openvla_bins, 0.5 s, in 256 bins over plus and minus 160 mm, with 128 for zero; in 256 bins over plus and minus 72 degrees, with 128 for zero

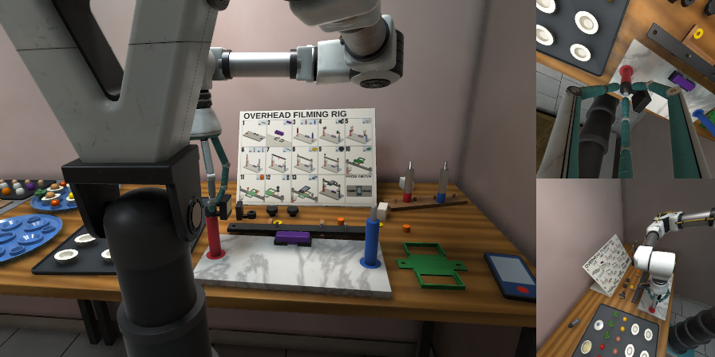R -126 55 743, 8 97 25, 98 -3 -18, 27, tips 0 -19 200, 17 10 200, -17 10 200. Base. Camera 1253, -5 -93 -35

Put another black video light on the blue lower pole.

117 86 175 135 193 147 76 128 118 128 135 133 128 120 133 128 128 128 128
